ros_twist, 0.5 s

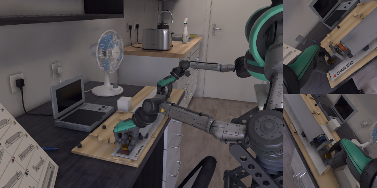R 509 -223 44, 7 4 -100, 84 53 8, 10, tips 13 30 124, 15 66 125, 7 45 63, -10 42 56, -22 41 51. L 502 300 41, 7 0 -100, -99 16 -7, 8, tips 15 -34 124, 15 -70 125, 6 -44 65, -10 -41 58, -21 -40 53. Base. Camera 183 1004 511, 33 -89 -33, -94 -35 0

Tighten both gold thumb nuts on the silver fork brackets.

right_twist: {linear: {x: 0.002, y: 0.001, z: 0.002}, angular: {x: -0.02, y: -0.03, z: -1.59}}
right_gripper: {position: 0.000}
right_thumb: {thumb_x: 0.000, thumb_y: 0.000, thumb_z: 0.000}
right_index: {index_x: 0.000, index_y: 0.000, index_z: 0.000}
right_middle: {middle_x: 0.000, middle_y: 0.000, middle_z: 0.000}
right_ring: {ring_x: 0.000, ring_y: 0.000, ring_z: 0.000}
right_little: {little_x: 0.000, little_y: 0.000, little_z: 0.000}
left_twist: {linear: {x: 0.001, y: 0.003, z: 0.003}, angular: {x: -0.05, y: -0.01, z: -1.63}}
left_gripper: {position: 0.000}
left_thumb: {thumb_x: 0.002, thumb_y: 0.001, thumb_z: -0.001}
left_index: {index_x: 0.000, index_y: 0.000, index_z: 0.000}
left_middle: {middle_x: 0.000, middle_y: -0.002, middle_z: -0.005}
left_ring: {ring_x: -0.001, ring_y: -0.004, ring_z: -0.005}
left_little: {little_x: -0.001, little_y: -0.002, little_z: -0.002}
cmd_vel: {linear: {x: 0.000, y: 0.000}, angular: {z: 0.000}}
